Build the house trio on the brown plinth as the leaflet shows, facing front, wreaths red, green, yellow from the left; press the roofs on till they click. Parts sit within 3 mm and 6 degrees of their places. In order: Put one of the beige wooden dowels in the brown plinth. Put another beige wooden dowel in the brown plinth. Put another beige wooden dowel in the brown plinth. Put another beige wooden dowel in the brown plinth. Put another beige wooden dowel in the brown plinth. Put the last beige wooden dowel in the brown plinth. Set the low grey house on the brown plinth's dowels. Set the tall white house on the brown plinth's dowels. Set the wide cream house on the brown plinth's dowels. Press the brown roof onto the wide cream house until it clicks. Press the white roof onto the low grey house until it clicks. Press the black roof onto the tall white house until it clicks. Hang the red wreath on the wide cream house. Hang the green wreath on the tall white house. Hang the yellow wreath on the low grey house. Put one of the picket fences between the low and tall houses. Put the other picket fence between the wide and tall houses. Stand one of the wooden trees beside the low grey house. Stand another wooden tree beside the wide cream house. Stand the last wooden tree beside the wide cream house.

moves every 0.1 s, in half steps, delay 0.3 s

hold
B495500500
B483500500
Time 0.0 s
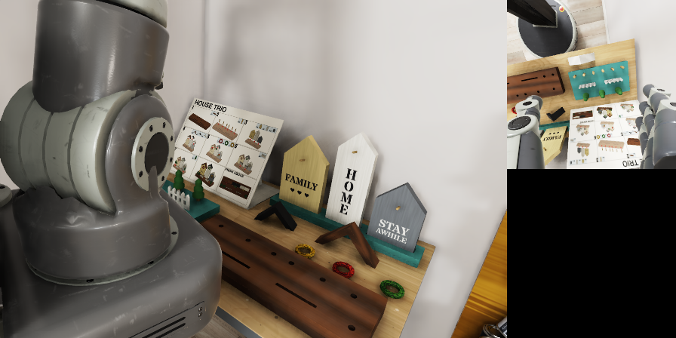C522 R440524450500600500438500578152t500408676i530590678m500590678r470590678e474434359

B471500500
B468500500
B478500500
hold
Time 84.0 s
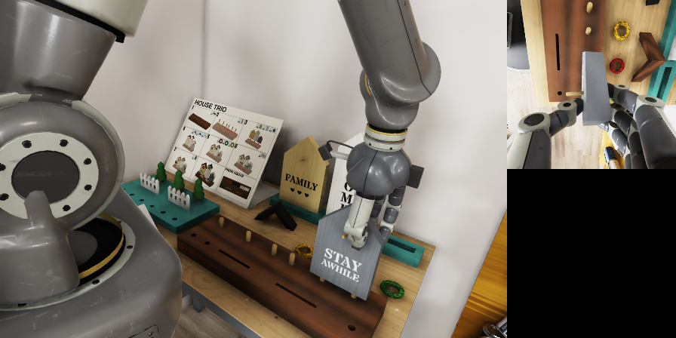C522 R562577375507599511560488579018t500477675i530519678m500519678r470519678e494437340

R502508499
R500506497
hold
hold
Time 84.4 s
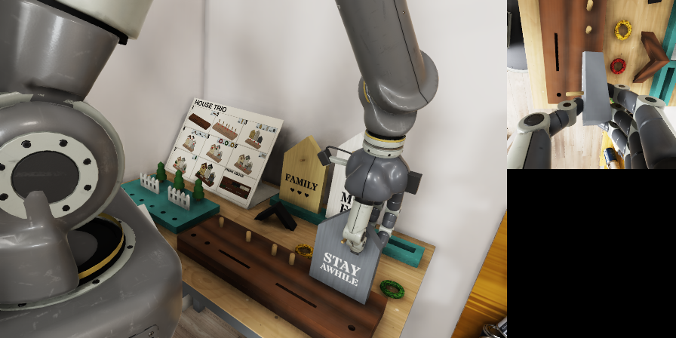C522 R562579375507599511560488579018t500477675i530519678m500519678r470519678e496438341

hold
R500500500t500518494i500491497m500488496r500491497
Rt500505498i500497499m500496499r500497499
Rt500499500i500501500m500501500r500501500
Rt500498500i500502500m500502500r500502500
Rt500497500i500504500m500504500r500504500
Rt500496500i500505500m500505500r500505500
Rt500489500i500511500m500512500r500511500
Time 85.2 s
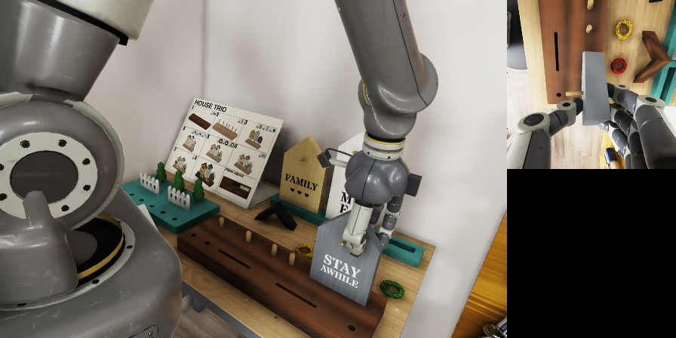C522 R562579375507599511560487579021t500475676i530520678m500520678r470520678e496438341

Rt500492500m500510500
Rr500507500
hold
hold
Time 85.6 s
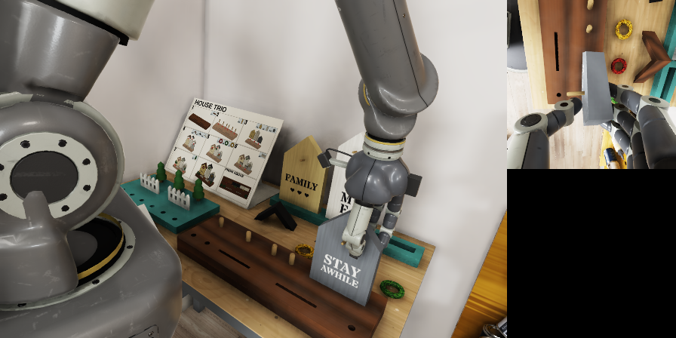C522 R562579375507599511560487579036t500469676i530528678m500528678r470528678e496438341

hold
R500490500
R500478500
R500458500
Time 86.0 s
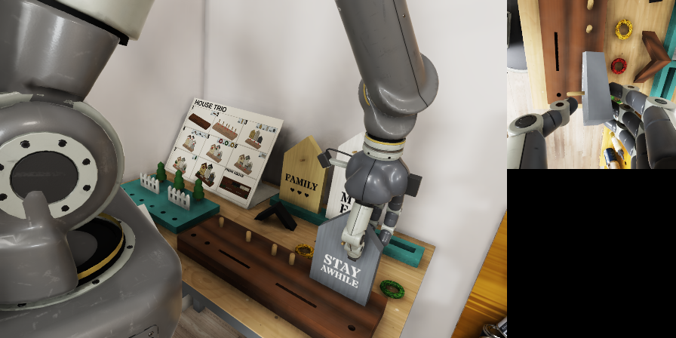C522 R562579375507599511560487579043t500466676i530532678m500532678r470532678e496438341

R500442500
R500430500
R498428501
R501440504
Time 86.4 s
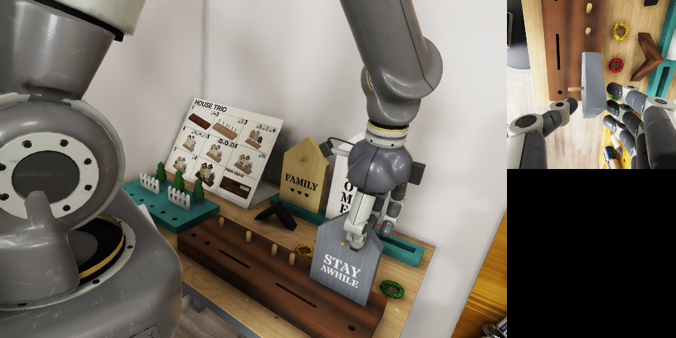C522 R562571375507599511560487579044t500466676i530532678m500533678r470532678e491435338

R504456512
R511468532
R516474553500500500500
R521474574501500502500
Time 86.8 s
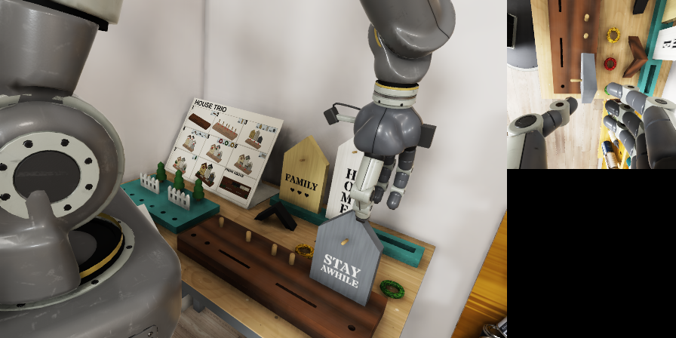C522 R562558376507599511560487579044t500466676i530532678m500533678r470532678e485432333

R528470589503502500500
R531470597
R530470598503500500500t500499500i500501500m500501500r500501500
R529468601
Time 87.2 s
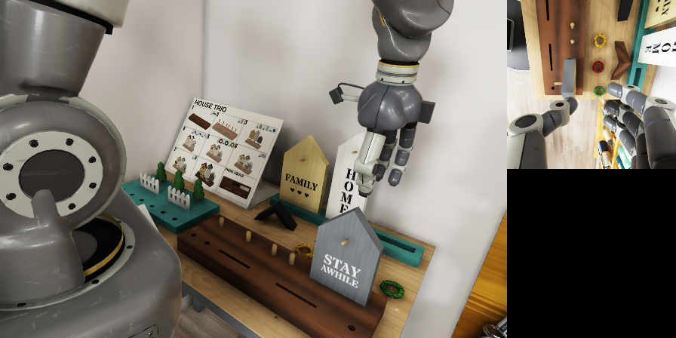C522 R567551391506599512560487579044t500466676i530532678m500533678r470532678e488434339

R528470599504500499500e524528552
R528472599504500499500
R529474601504500499500
R531480600504500499500
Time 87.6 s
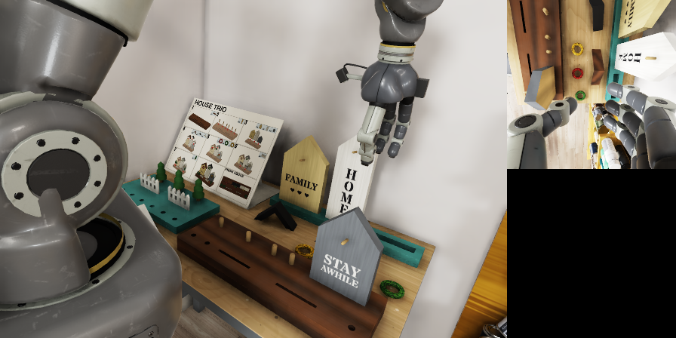C522 R573544413506599513561486578045t500465676i530533678m500533678r470533678e494440350

R527486595504500499500
R523492583504500499500
R520498565
R514504542504500499500
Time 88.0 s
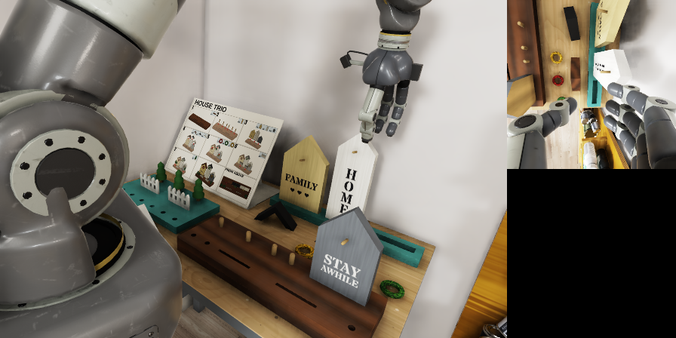C522 R579540435506599515561485578045t500465676i530533678m500533678r470533678e502450362

R507506522
R502504509
hold
hold
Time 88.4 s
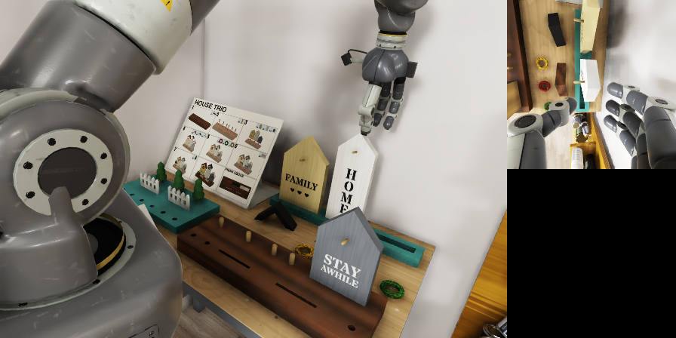C522 R582540446506598516561484578045t500465676i530533678m500533678r470533678e506457369

hold
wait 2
R502506499
R502516499
R501530502
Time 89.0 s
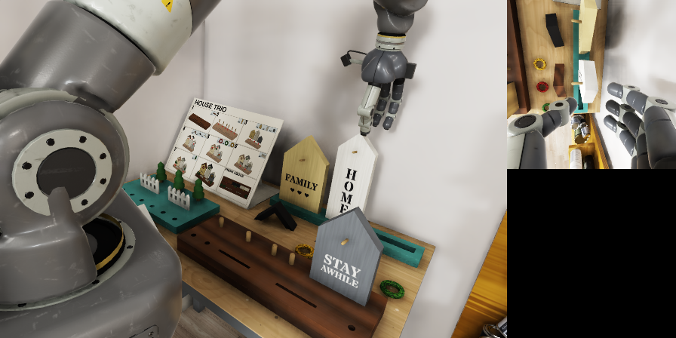C522 R582541446506598517561483578045t500465676i530533678m500533678r470533678e506457369

R501542502
R503552500
R503556500
R501548502
